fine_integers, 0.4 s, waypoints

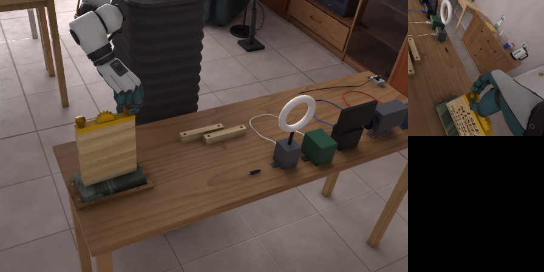R 576 -327 268, -1 0 -100, 82 57 -1, 19, tips 14 30 123, 24 64 125, 6 64 125, -10 40 62, -21 39 56. Base. Camera 1500 -619 968, -67 39 -63, 44 89 8
57591,-32710,26839,-14500,-27809,97,1904,1441,2987,12340,2421,6389,12507,596,6394,12491,-978,4003,6150,-2069,3945,5564,0,0,0

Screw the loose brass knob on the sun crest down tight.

57619,-32641,26860,-24531,-19576,5,404,1624,4089,12051,2311,5760,12339,570,5787,12290,-976,4005,5798,-2075,3966,5298,-3,0,-4
